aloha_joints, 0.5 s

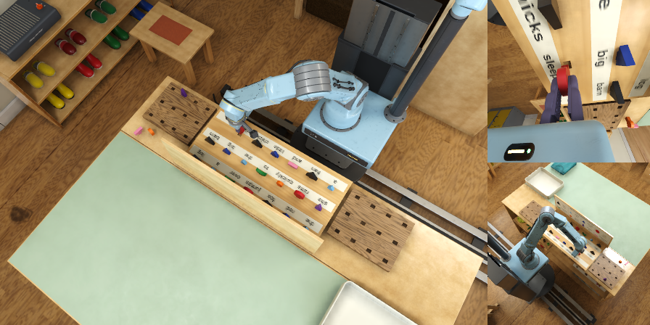R joints 6 34 -47 119 23 50 0, 378 -284 56, -1 0 -100, 100 1 -1, 11. Torso joints 391. Base. Camera 863 173 1342, -27 -26 -93, -57 82 -6
[0.107, 0.590, -0.825, 2.082, 0.408, 0.873, -0.007, 0.15, 0.391, 0.000, 0.000, 0.000]

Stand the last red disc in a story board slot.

[0.120, 0.609, -0.805, 2.083, 0.438, 0.851, -0.014, 0.00, 0.391, 0.000, 0.000, 0.000]
